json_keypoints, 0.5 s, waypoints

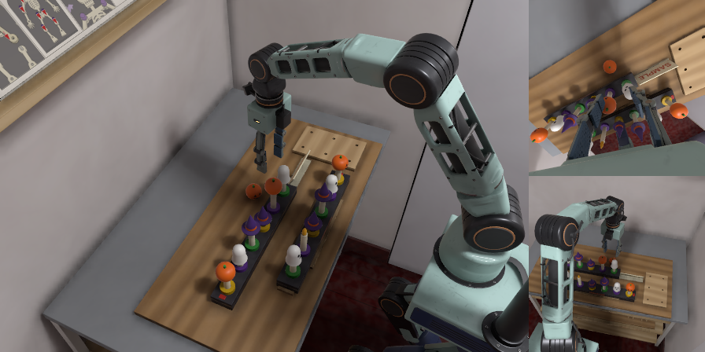R 546 -5 192, -1 0 -100, -9 -100 0, 58. Base. Camera 90 715 1035, 38 -57 -73, -84 -54 -1
{"arm": {"points": [546.6, -5.6, 312.3, 549.1, 33.4, 192.3, 542.1, -44.1, 192.2]}, "base": [0.0, 0.0, 0.000]}

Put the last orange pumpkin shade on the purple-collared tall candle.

{"arm": {"points": [600.3, 0.2, 224.0, 606.4, 38.7, 104.0, 594.3, -38.1, 103.9]}, "base": [-0.6, -0.2, 0.000]}
